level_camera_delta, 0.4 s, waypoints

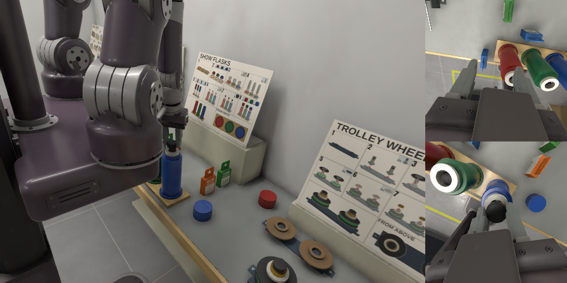R -95 367 681, 3 98 20, 99 0 -15, 34. L -228 326 929, 0 100 0, 67 0 -75, 62. Base. Camera 598, 5 46 89, 99 -10 0

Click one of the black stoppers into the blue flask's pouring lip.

R499502501501499500491 L501500499
